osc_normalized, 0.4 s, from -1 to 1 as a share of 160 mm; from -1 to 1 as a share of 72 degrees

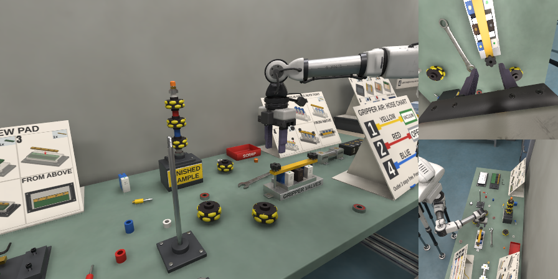R 682 2 1013, 0 0 -100, -97 -23 0, 46. Base. Camera 82 354 1238, 93 -22 -28, -25 -97 -5

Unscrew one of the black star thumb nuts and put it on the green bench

[-0.022, 0.001, -0.147, 0.000, 0.000, 0.000, 0.16, 0.000, 0.000, 0.000]
